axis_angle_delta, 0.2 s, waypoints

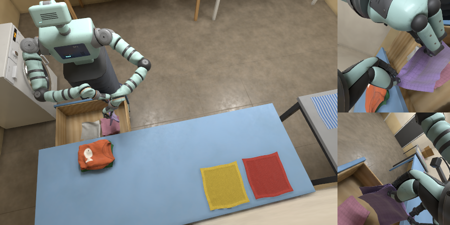R 408 155 896, 13 0 -99, -1 100 0, 0, tips 13 36 103, 17 47 104, 4 47 104. L 512 156 896, 17 1 -99, -8 100 0, 0, tips 14 -36 103, 17 -48 105, 3 -47 104. Base. Camera 1144 424 2147, -42 9 -90, 20 98 0

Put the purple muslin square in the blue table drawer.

right position: -0.2 1.6 -2.4; rotation: 0.70 -0.70 -0.13 0.3; thumb: 0.2 1.7 -0.8; index: 0.0 -1.2 -0.5; middle: 0.0 -0.4 -0.2
left position: -0.1 1.6 -2.4; rotation: 0.96 -0.25 0.13 0.1; thumb: 0.1 -1.8 -0.8; index: 0.0 1.4 -0.6; middle: 0.1 0.4 -0.2
base: 0.0 0.0 0.0
